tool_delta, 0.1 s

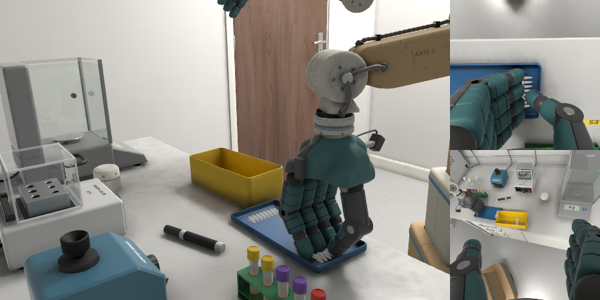R 75 -99 1217, -37 73 -57, -72 16 67, 156, tips 0 -96 181, 43 93 184, 14 93 184, -14 93 184, -43 93 184. L 156 335 592, 0 100 0, 55 0 -83, 0, tips 0 14 180, 43 -12 183, 14 -12 183, -14 -12 183, -43 -12 183. Camera 366, -1 28 96, 100 5 0

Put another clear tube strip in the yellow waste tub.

R500500500 L501502501500500500501t500485493i500506498m500506498r500506498l500506498
